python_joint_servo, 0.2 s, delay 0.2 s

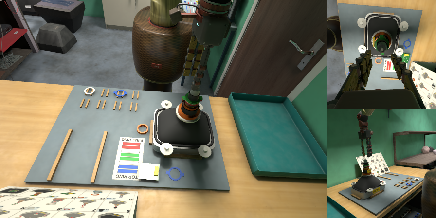R joints -15 17 20 84 0 58 -89, 622 160 1090, 0 0 -100, 97 24 0, 50. Torso joints 254. Base. Camera 1040 96 1400, -66 -1 -75, -13 99 10
arm.servo_j([-0.262, 0.295, 0.357, 1.469, 0.000, 1.020, -1.554])
arm.gripper.move(0.050)
torso.move(0.254)
base.move(0.000, 0.000, 0.000)

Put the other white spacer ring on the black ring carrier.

arm.servo_j([-0.113, 0.262, 0.382, 1.517, 0.001, 0.983, -1.683])
